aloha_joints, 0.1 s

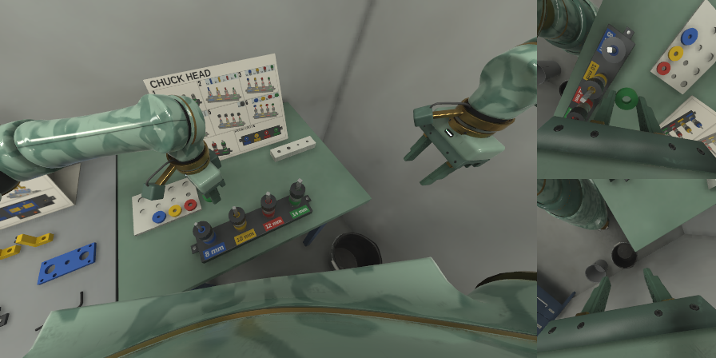R joints 71 88 -59 131 -126 117 95, 321 -378 215, 0 0 -100, 100 -1 0, 58. L joints 82 34 -83 125 122 -119 -101, 349 107 157, 0 1 -100, 78 62 0, 37. Torso joints 378. Base. Camera 122 -9 541, 54 -7 -84, -12 -99 0
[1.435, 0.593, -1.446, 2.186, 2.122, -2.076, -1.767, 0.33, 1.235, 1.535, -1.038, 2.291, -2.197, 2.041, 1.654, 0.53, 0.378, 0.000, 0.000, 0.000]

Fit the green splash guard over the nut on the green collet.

[1.492, 0.418, -1.472, 2.094, 2.149, -2.062, -1.685, 0.25, 1.235, 1.536, -1.038, 2.290, -2.194, 2.038, 1.654, 0.53, 0.378, 0.000, 0.000, 0.000]
